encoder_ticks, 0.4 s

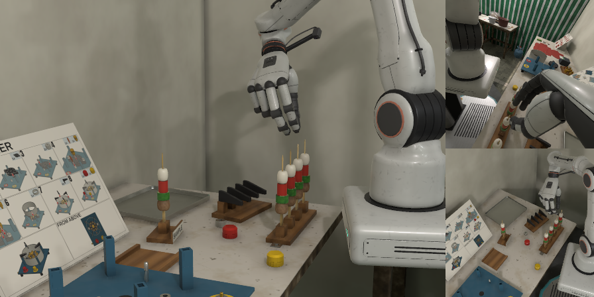R joints 52 12 107 -119 -120 96, 304 -230 255, -29 8 -95, 26 97 1, 25, tips 21 43 176, 34 89 178, 9 90 178, -14 57 93, -30 55 84. Torso joints 530. Base. Camera 278 1291 522, 13 -97 -21, -99 -13 0
2637,2184,3260,695,680,3139,25,21,43,176,34,89,178,9,90,178,-14,57,93,-30,55,84,530,0,0,2048

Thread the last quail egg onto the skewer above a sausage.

2605,2286,3052,819,524,3309,59,21,26,176,34,107,178,9,107,177,-14,57,93,-30,56,84,530,0,0,2048
